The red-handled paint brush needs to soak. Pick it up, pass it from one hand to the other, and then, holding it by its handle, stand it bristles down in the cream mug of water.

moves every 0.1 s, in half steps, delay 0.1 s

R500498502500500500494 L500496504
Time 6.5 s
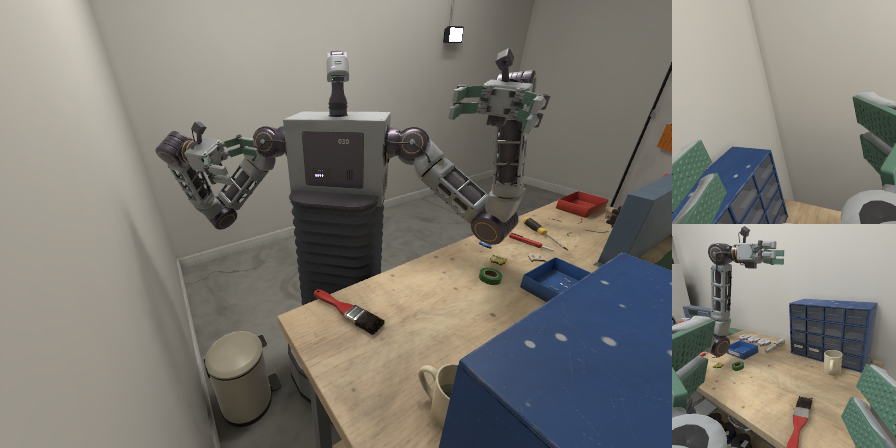C527 R438552440592507461461533414112e380627525 L566519387442507419419489557112e618610458

R512508494502500504500
R535526483504502512487
R557544472505502522500 L500498502
R569556464507502528493
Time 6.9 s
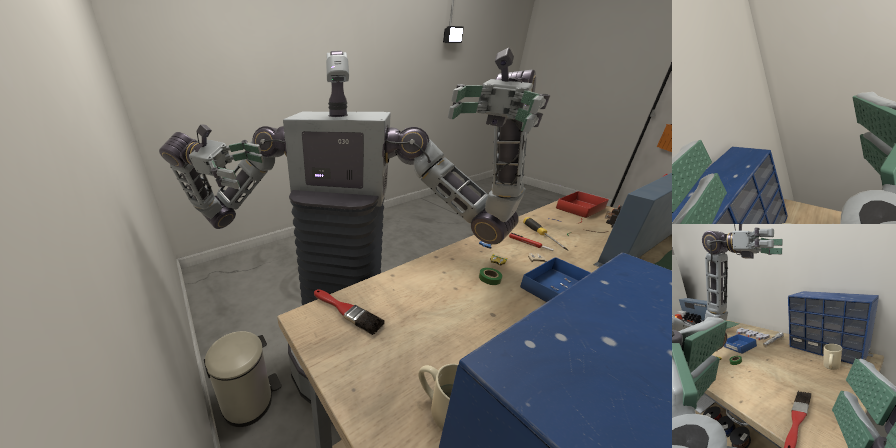C527 R443556437591513460458533415098e378625525 L566518388442507419419489557112e618610458

R575562461507502528500e481470459
R575564461507504528494e490474452
R575566459509504530500e494472440
R573566459509504530494e502474432
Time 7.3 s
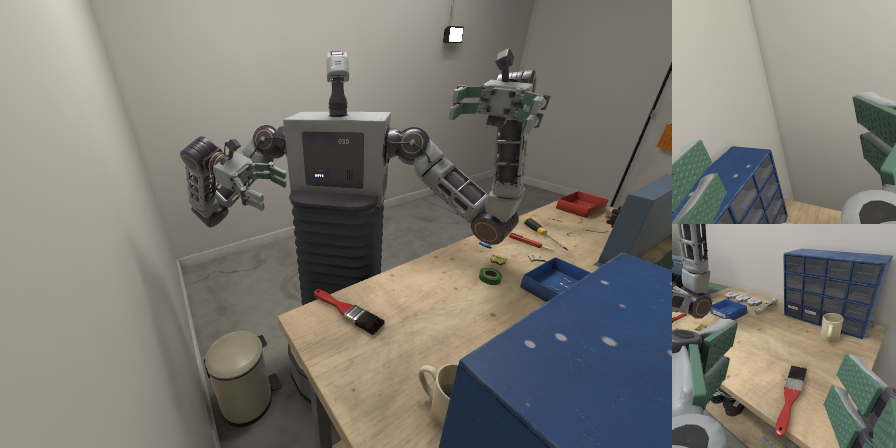C527 R458569429586533460451528418086e374620517 L566519387442507419419489557112e618610458

R573568461509504530500e513478426
R573568461509504530500e525484423
R571570460507502530500
R571570460507502530500
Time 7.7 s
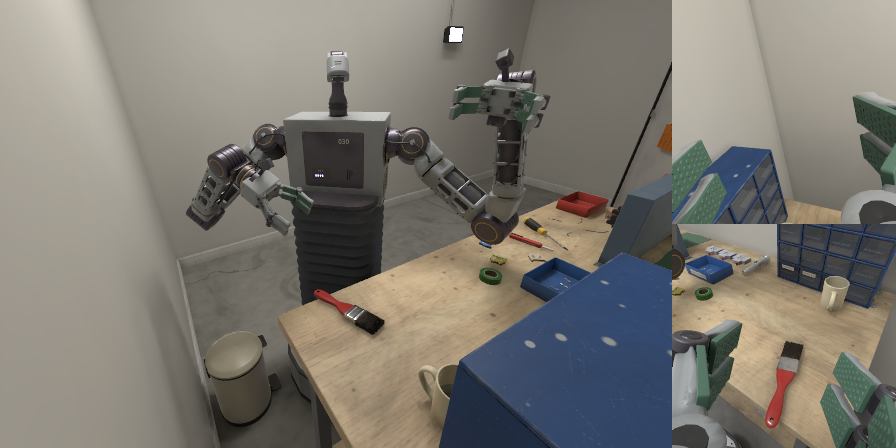C527 R474584419575553462444522420080e377615503 L566519387442507419419489557112e618610458

R569572462509504530500
R569572462509504532500
R567574464507502530500
R565576464507502530500
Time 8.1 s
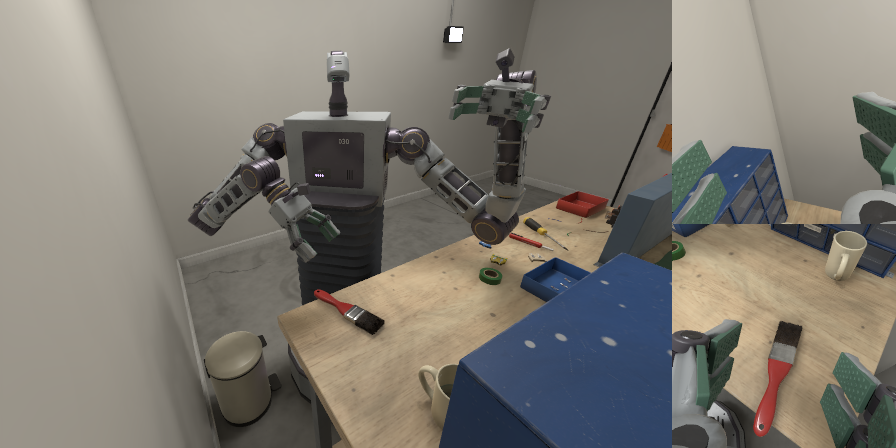C527 R489600411561571465439514422080e386612487 L566519387442507419419489557112e618610458

R561580466507504530500
R557582466507504530500e572492444
R551584470507504528500
R545586474507502524500
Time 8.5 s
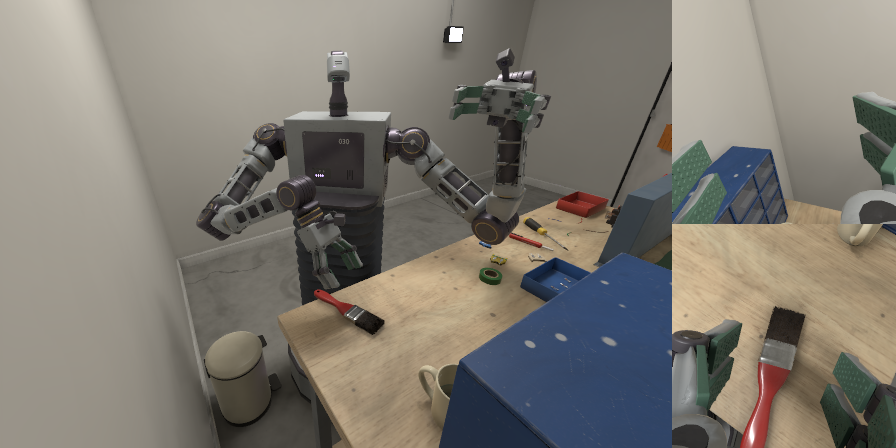C527 R500615404546583468436506424080e399610475 L566519387442507419419489557112e618610458

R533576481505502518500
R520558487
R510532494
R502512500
